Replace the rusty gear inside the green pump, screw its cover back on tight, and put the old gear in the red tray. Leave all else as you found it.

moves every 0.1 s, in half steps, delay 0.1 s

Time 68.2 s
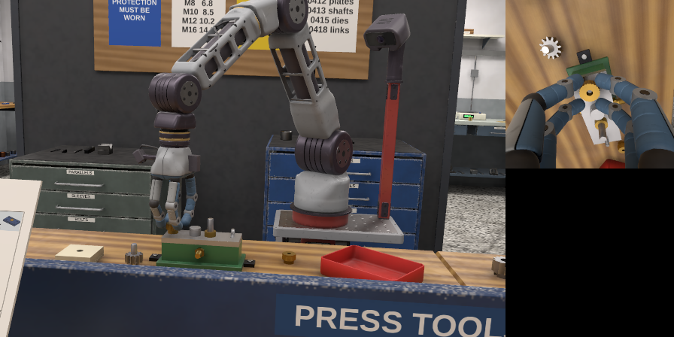C510 R465567498500600500537500593013t518485647i518514646m482515647r482486647e515456562

R500504498500512500500
hold
R500500500
hold
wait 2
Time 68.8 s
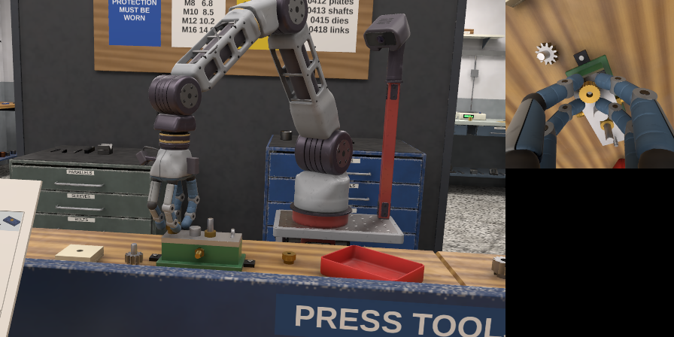C510 R465568498500600500545500589013t518485647i518514646m482515647r482486647e515456562

R500502500
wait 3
Rt500504500i500497500m500496500r500503500
R500500500500498500500t500506500i500496500m500495500r500505500
Rt500506500i500496500m500495500r500505500
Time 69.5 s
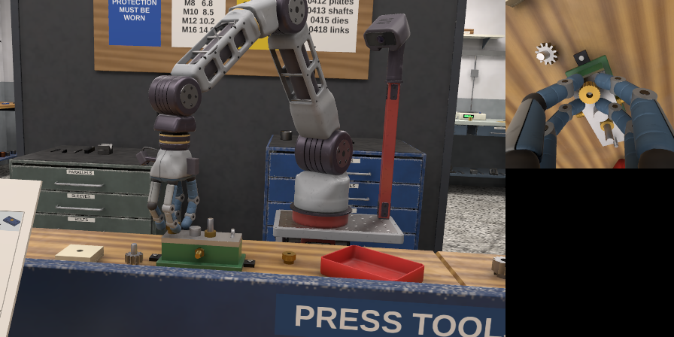C510 R465568498500600500545500589012t518486647i518514646m482514647r482486647e515456561

R500500500500498500500t500501500i500496500m500494500r500505500
R500500500500494500500i500495500m500494500r500505500
R500500500500488500500i500501500m500494499r500506499
R500502500500474500500t500508497i500493497m500492496r500508496
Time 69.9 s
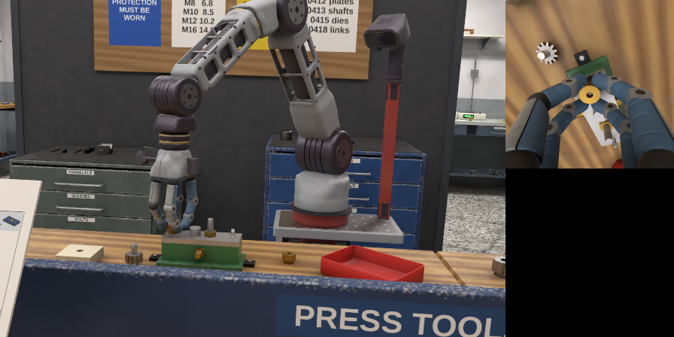C510 R465568498500600500542500591005t518489647i518510647m482509647r482491647e515456561

R500502500500454500500t500514494i500484492m500484491r500516491
R500500500500426500500
R500498500500402500500i500486493m500485492
R500498500500392500500t499509496
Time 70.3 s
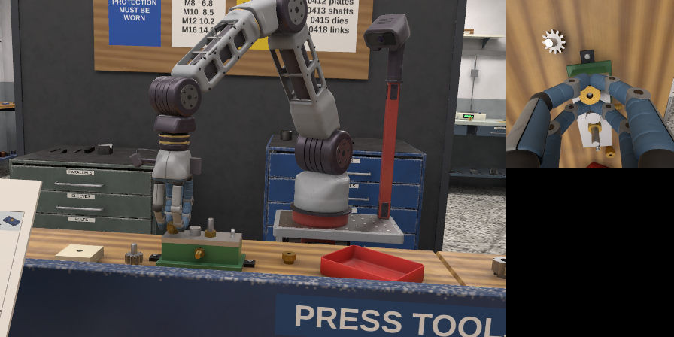C510 R465569498500600500518500598000t519494646i518507645m482506646r482494646e515456561

R500498500500390500500t499510495i500485493m500484492r500516492
R500498500500390500500t499511495i500483492m500482491r500518491
R500498500500390500500t499513493i500481490m500480489r500520489
R500498500500388502500i500480489m500479488r500521488
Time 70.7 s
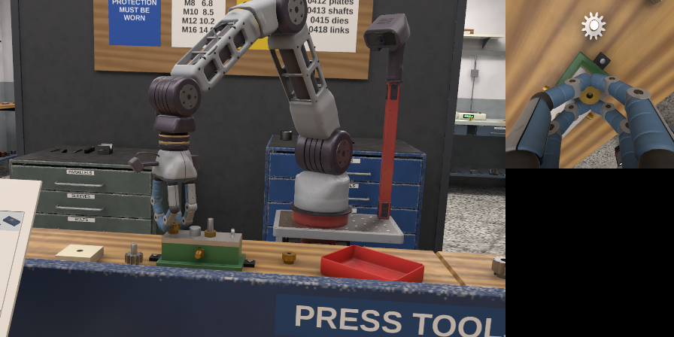C510 R465569498500600500434500575000t519495645i518507645m482505646r482494646e515456562

R500498500500388502500t499513493
R500498500500390500500
R500498500502390500500r500521489
R500498500502390500500i500481490
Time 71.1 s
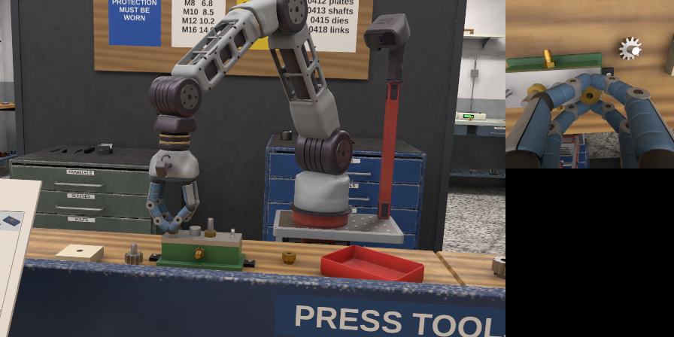C510 R465569498500600500400500502000t519497645i518506645m482505646r482494645e515456562

R502498500500388500500
R502498500500388500500
R500498500500390500500
R500498500500390500500
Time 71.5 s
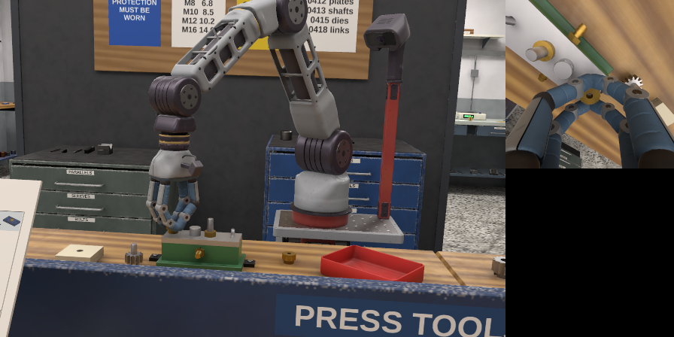C510 R465569498500600500431500427000t519499644i518505645m482505646r482494646e515456562

R500498500500390500500
R502498500502390500500
R502498500502388500500
R500498500500388500500
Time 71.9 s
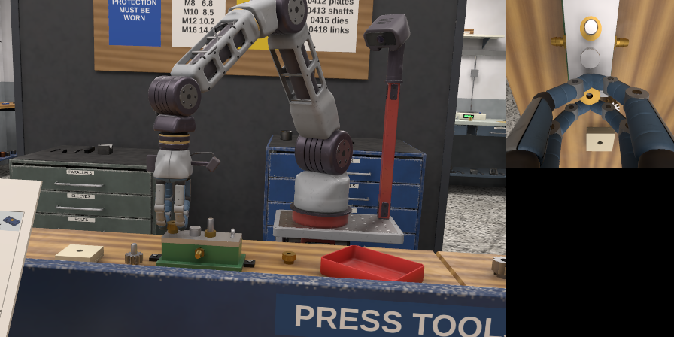C510 R465568498500600500506500400000t519499644i518505645m482505646r482494646e515456562

R500498502500390500500
R500498502500390500500
R500498500500390500500
R500498500500390502500
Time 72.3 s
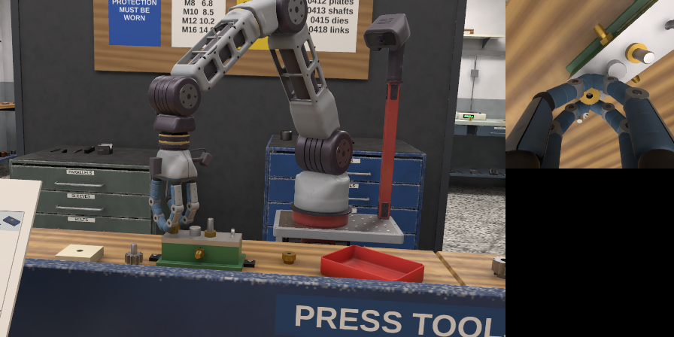C510 R465568498500600500578500437000t519499644i518505645m482505646r482494646e515456562

R500498500500388502500
R500498500502388500500
R500498500502392500500
R500498500500408500500
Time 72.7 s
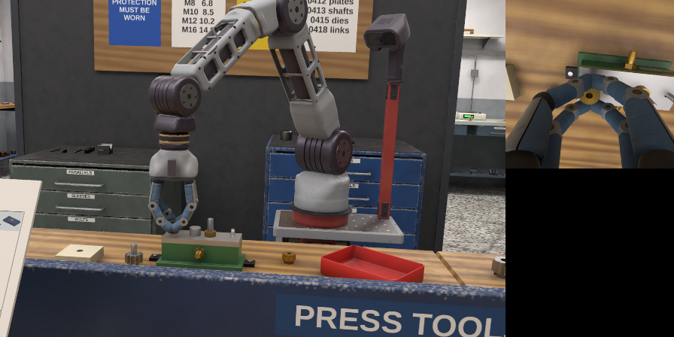C510 R465568498500600500599500515000t519499644i518505645m482505646r482494646e515456561

R500498500500430500500
R500498500500460500500
hold
hold
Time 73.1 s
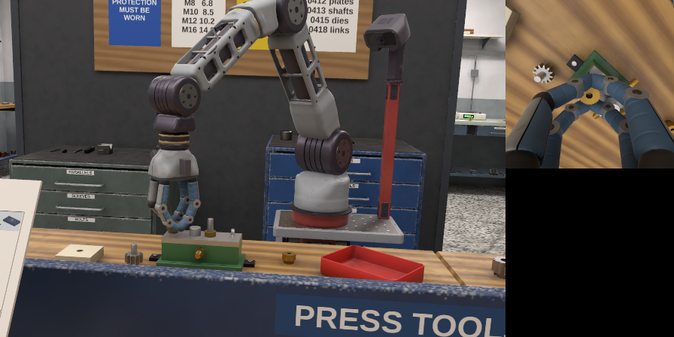C510 R465568498500600500579499561000t519499644i518505645m482505646r482494646e515456561

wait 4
R500496500
hold
hold
R500496500500502500500
R500496500500504500500t499504497i500488493m500486492r500514492
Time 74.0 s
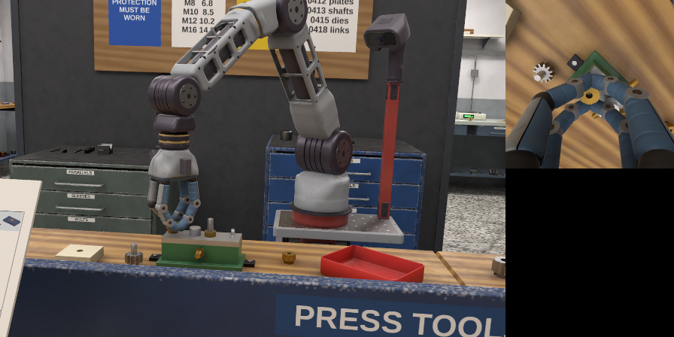C510 R465568498500600500578500563000t519499644i518505645m482505646r482494646e515456562

R500494500500508500500t499494501i500499499m500499498r500501498
R500492500500516502500t499488503i500508502m500508501r500492501
R500486500500534502500t499487503i500511502m500509501r500491501
R500484500500558500500t499489502i500511502m500509501r500491501
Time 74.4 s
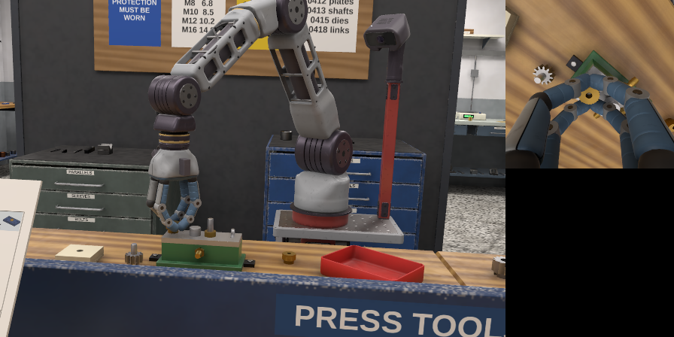C510 R465568498500600500582500557000t519494645i518506645m482508646r482492645e515456562

R500492500498584498500m500505500
R500498500498604500500t500499500i500501500m500501500r500499500
R500500500500614500500t500502500r500501500
R500500500500618498500m500499500
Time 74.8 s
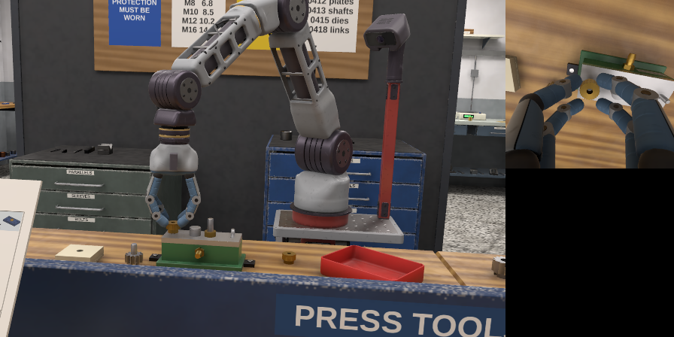C510 R465566498500600499599500513017t518483647i518516647m482516647r482484646e516455563

R500502500500618498500i500499500
R500500500500616500500
R500500500500616500500
R500500502498616500500
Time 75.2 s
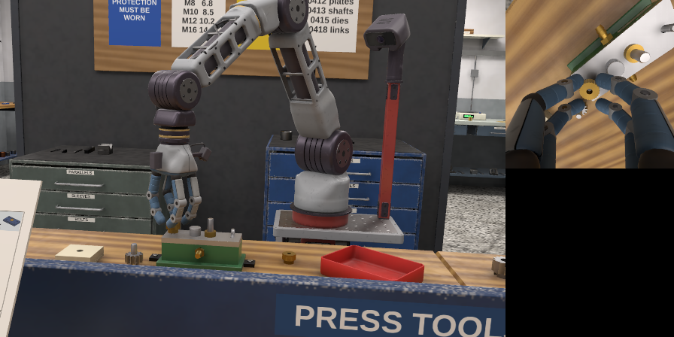C510 R465566498500600500566500425014t518485647i518515647m482515647r482485646e516456562

R500500500498616500500
R500500500500618500500
R500500500500618498500
R500500500498616498500
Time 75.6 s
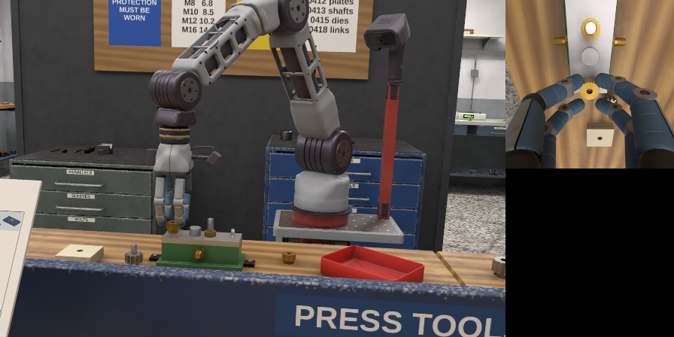C510 R465566498500600500485500401014t518485647i518515647m482515647r482485646e516455562

R500500500498616500500
R502500500500616500500
R502500500500616500500
R500500500500618500500
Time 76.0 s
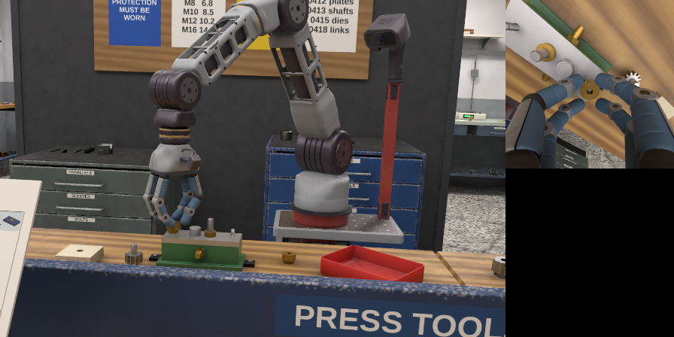C510 R465566498500600500415500448014t518485647i518515647m482515647r482485646e516455563

R500500500500618500500
R500500500500616500500
R500500500498616500500
R500500500498616500500
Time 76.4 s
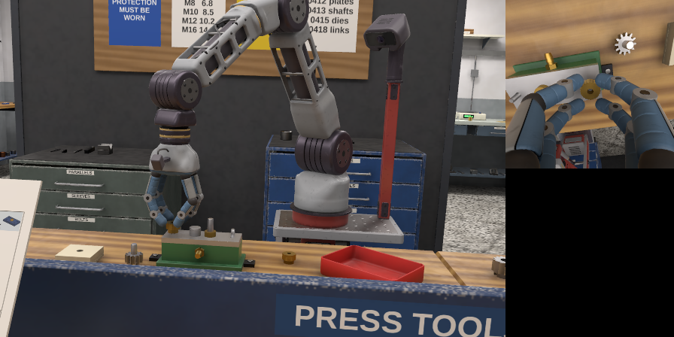C510 R465566498500600500405500532014t518485647i518515647m482515647r482485646e516455562

R500500500500616500500
R500500500500618500500
R500500500500618500500
R500502500498612500500
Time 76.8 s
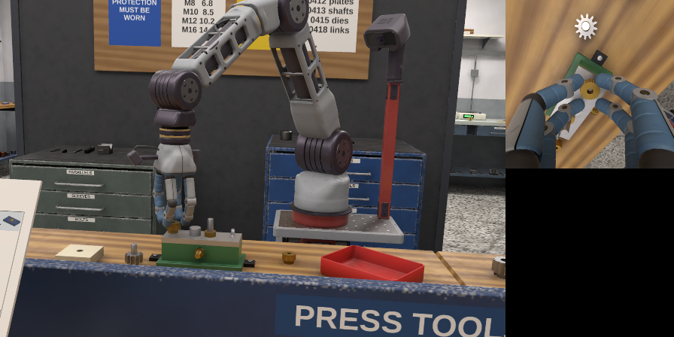C510 R465566498500600500464500593014t518485647i518515647m482515647r482485646e516455562

R500506500498594500500
R500510500500574500500
R500510500500548500500
R500508500500526500500
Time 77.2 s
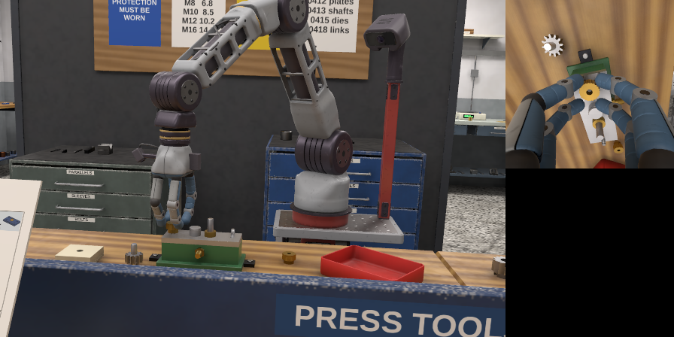C510 R465567498500600500534500594014t518485647i518515647m482515647r482485646e515456562

R498502500500512500500
hold
R500500500
hold
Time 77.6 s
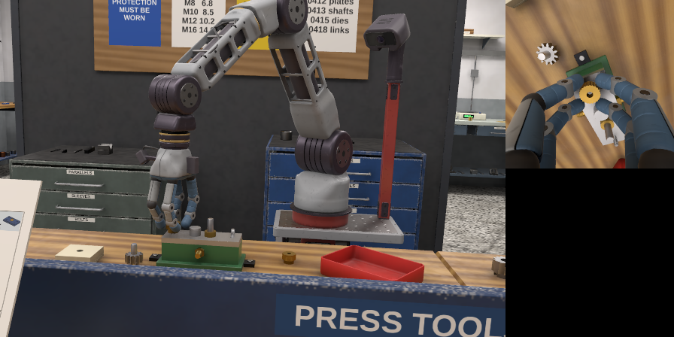C510 R465568498500600500545500589014t518485647i518515647m482515647r482485646e515456562

hold
hold
hold
R500502500
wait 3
Rt500503500i500497500m500497500r500503500
Rt500505500i500495500m500495500r500505500
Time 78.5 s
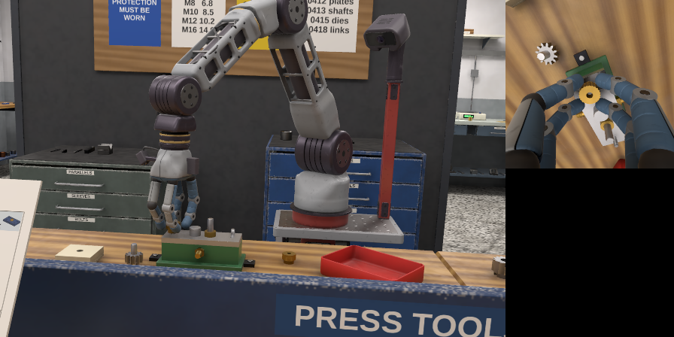C510 R465568498500600500545500589014t518485647i518515647m482515647r482485646e515456562

R500500502500498500500t500505500i500495500m500495500
R500500502500496500500t500505500i500495500m500495500r500505500
R500500500500494500500t500499500i500495500m500495500r500505500
R500500500500490500500i500495500m500499500r500506500
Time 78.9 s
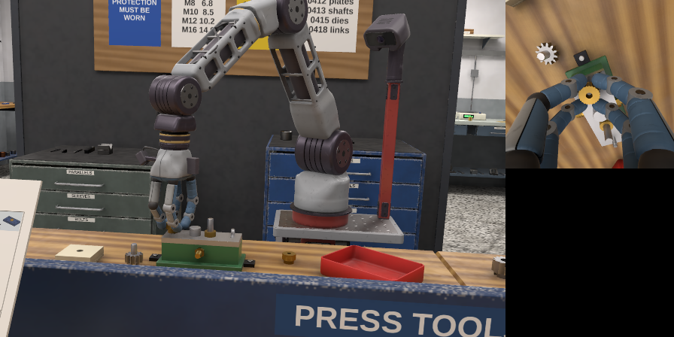C510 R465568499500600500544500590004t518490647i518510647m482510647r482489647e515456562

R500500500500474500500t500502499i500498499m500498499r500502499
R500500500500454500500t500509497i500491495m500490495r500509495
R500500500500426500500t500515494i500483490m500482491r500518490
R500498500500402500500t500516492i500478487m500478488r500522487
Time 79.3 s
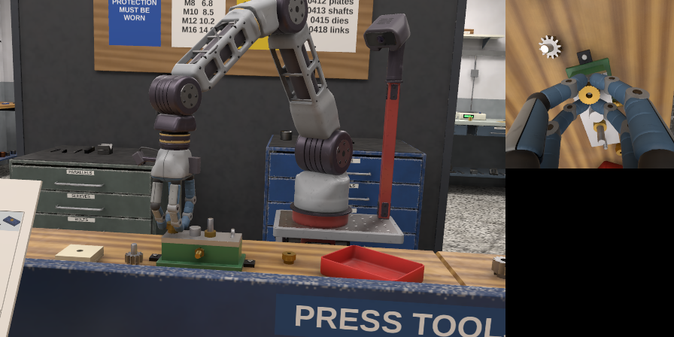C510 R465568498500600500525500597000t519491646i518507646m482507646r482492647e515456562

R500498500500392500500t500509495i500485493m500487493r500515493
R500498500500390500500t499509496i500484493m500486493r500515493
R500496500502388500500t499511495i500482491m500484492r500518491
R500498500502388500500t499513493i500480489m500482490r500520489
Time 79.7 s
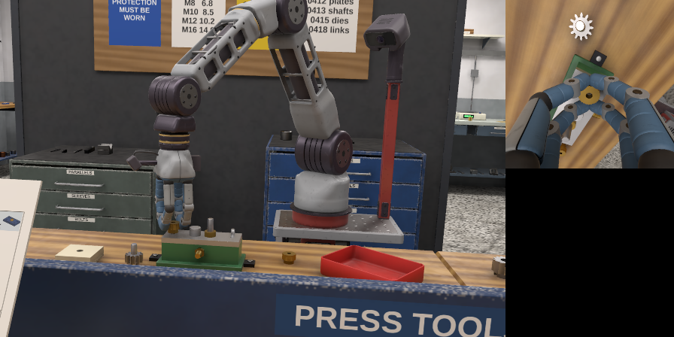C510 R465568499500600500451500587000t519494645i518507646m482505645r482493646e515456562

R500498500500390500500t499514493i500478488m500481489r500521489
R500498500500390500500
R502498500500390500500
R502498500500390500500t499511494i500480490m500483491r500519490
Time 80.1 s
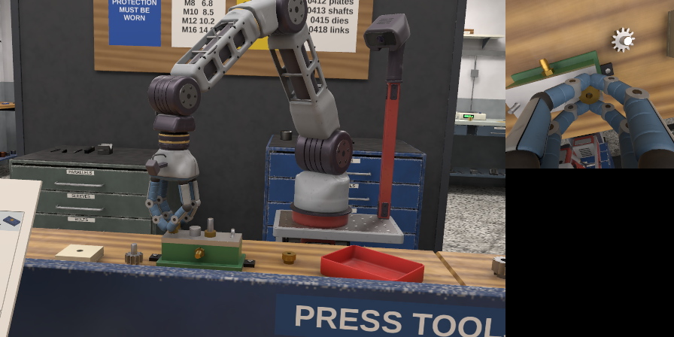C510 R465568498500600500405500532000t519495645i518507646m482504645r482494645e515456562

R500498500500388500500t499512494i500478489m500481490r500521489
R500498500500388500500t499512493i500478488
R500498500500390500500
R500498500500390500500t499513493
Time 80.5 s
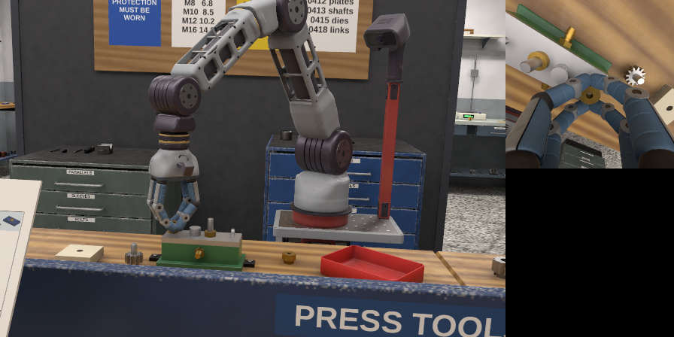C510 R465568498500600500418500443000t519495645i518506646m482504645r482494646e515456562

R500498500502390500500
R502498500502390502500
R502498500500388500500
R500498502500388500500
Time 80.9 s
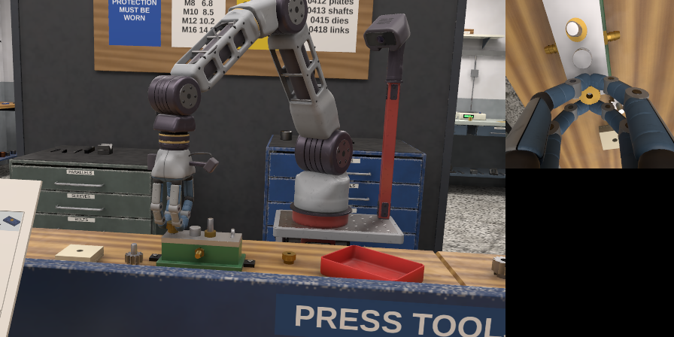C510 R465568498500600500485500401000t519496645i518506646m482504645r482494646e515456562

R500498502500390500500
R500498500500390500500
R500498500502390500500m500480489
R500498502502388502500
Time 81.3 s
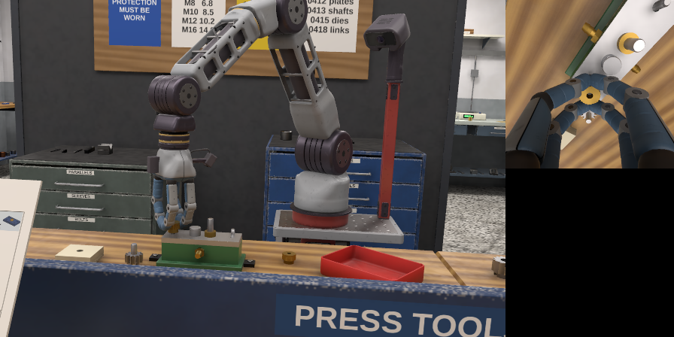C510 R465568498500600500563499422000t519496645i518506646m482504645r482494646e515456562

R500498502500388500500
R500498502500390500500
R500498502500390500500
R500498500500392500500
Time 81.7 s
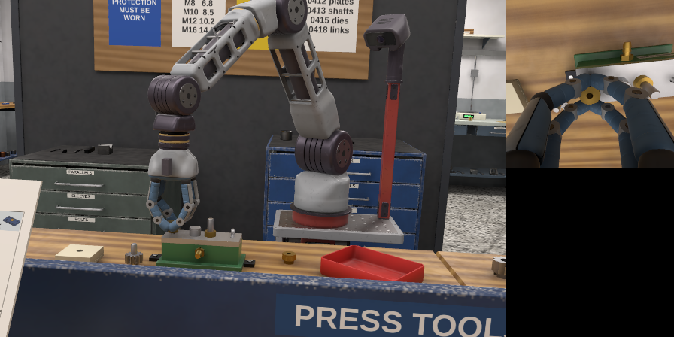C510 R465568498500600500600500494000t519496645i518506646m482504645r482494646e515456562

R500498500500408500500
R500498502500430502500
R500498502500460502500
hold
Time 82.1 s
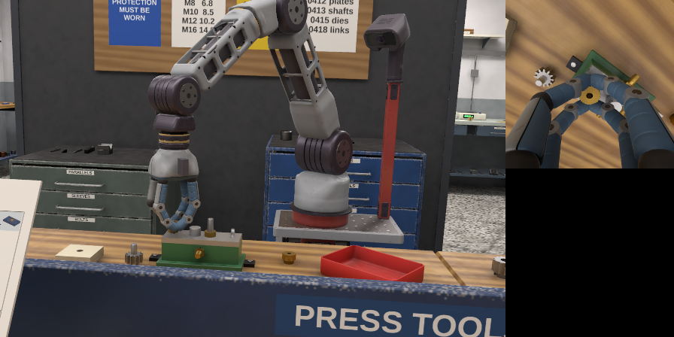C510 R465568498500600500581500558000t519496645i518506646m482504645r482494646e515456562

hold
hold
Rt499511494i500481490m500483491r500519490
R500496500500506500500t499503498i500491495m500494496r500509495
R500494500500510500500t499493501i500504500m500506501r500497500
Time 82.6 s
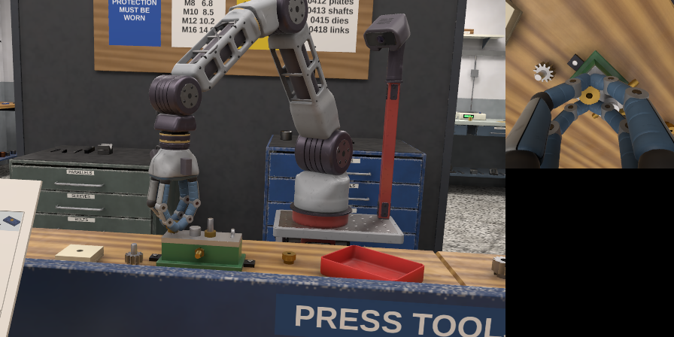C510 R465568498500600500577500563000t519495645i518506646m482504645r482493646e515456562

R500492500500516500500t499491501i500508501m500510501r500492501
R500488500500536500500t499491501i500509501m500511501
R500488500500558500500t500493501i500507501m500509501r500494501
R500492500500586500500t500498500i500502500m500503500r500498500
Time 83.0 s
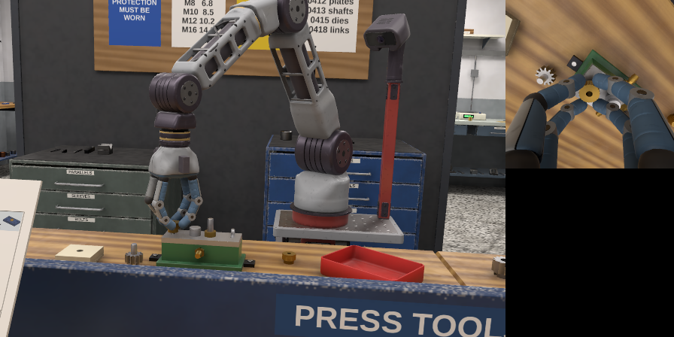C510 R465567498500600500586500551011t518486646i518513646m482513646r482487647e516456562

R500496500500606498500t500501500m500499500
R500500502500614498500
R500502502500616500500
R500500500500618500500
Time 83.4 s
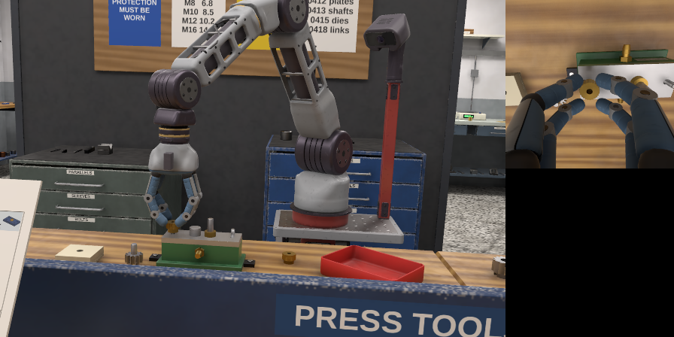C510 R465565498500600500598500480014t518485647i518515647m482515646r482485647e516455563

R500500500498618500500
R500500500498618500500
R500500500500618500500
R500500500500616498500
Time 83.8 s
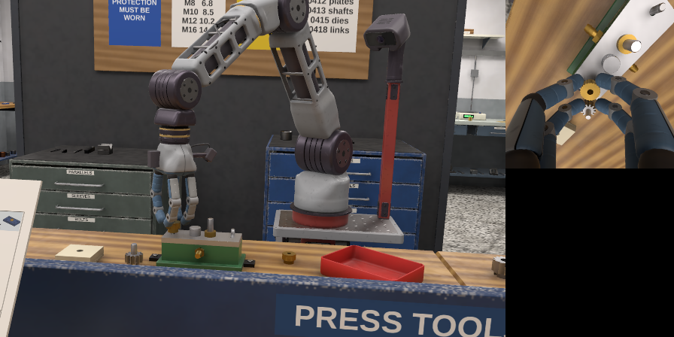C510 R465565499500600500547500412014t518485647i518515647m482515646r482485647e516455563

R500500500500616500500
R500500500500618500500
R500500500498618500500
R500500500498618500500
